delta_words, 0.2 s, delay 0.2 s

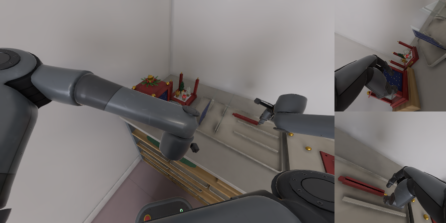R 511 466 380, 1 100 3, 75 -3 66, 12, tips 17 26 124, 25 67 125, 6 44 75, -13 40 66. L 10 371 335, -32 76 56, -34 46 -82, 17, tips 17 -23 124, 25 -69 125, 6 -44 75, -13 -40 67. Base. Camera 516, 0 72 69, 100 0 0

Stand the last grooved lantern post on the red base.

R left 3 down 20 away 9 tipnear 1 ccw 1 close 1t500500500i500500500m500500500r500500500 L right 0 close 1t500500499i500500500m500500500r500501500 B500500500
